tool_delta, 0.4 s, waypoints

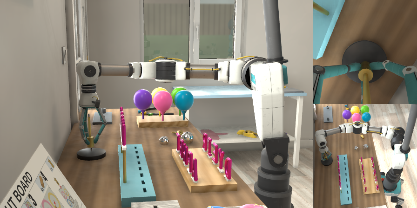R -270 429 1445, 0 100 0, -100 0 -6, 21, tips 0 -16 199, 15 9 199, -15 9 199. Base. Camera 493, 0 19 98, 100 0 0

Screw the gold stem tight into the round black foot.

R500498508500500499486t500512496i483491494m517490493 B500500500
